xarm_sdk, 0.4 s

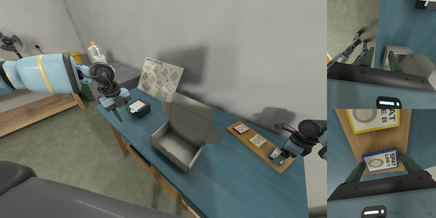R 521 -502 28, -1 0 -100, 71 -70 0, 102. L 467 266 203, -3 -20 -98, 82 -57 8, 40. Base. Camera 149 17 563, 74 15 -66, 20 -98 0
right.set_servo_cartesian([521.3, -501.8, 28.2, -179.8, 0.5, 45.4])
right.set_gripper_position(786)
left.set_servo_cartesian([467.2, 265.5, 202.6, 175.1, 10.3, 54.2])
left.set_gripper_position(311)
base.move(0.0, 0.0, 0.0)

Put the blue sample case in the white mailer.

right.set_servo_cartesian([521.0, -502.0, 28.5, -179.8, 0.5, 45.4])
right.set_gripper_position(531)
left.set_servo_cartesian([467.1, 265.6, 202.2, 175.1, 10.3, 54.2])
base.move(0.0, 0.1, 0.0)
